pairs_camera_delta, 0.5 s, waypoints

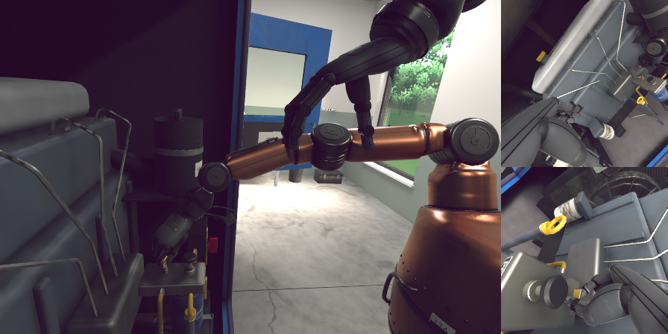R -193 209 592, -38 82 42, -44 24 -87, 0, tips 19 32 102, 13 52 105, 6 38 53, -9 36 47. L 94 -31 310, -7 95 29, 99 3 15, 81, tips 13 10 103, 18 -89 104, 3 -89 105, -11 -90 102. Camera 1371, 8 -95 -29

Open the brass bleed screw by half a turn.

R: position x=+2 y=+2 z=+1 rotation rx=+8.3 ry=-20.3 rz=+2.0 grip=-1 thumb thumb_x=-5 thumb_y=+6 thumb_z=-2 index index_x=+2 index_y=-11 index_z=-3 middle middle_x=+0 middle_y=+0 middle_z=+0 ring ring_x=+0 ring_y=+0 ring_z=+0 | L: position x=+1 y=+0 z=+0
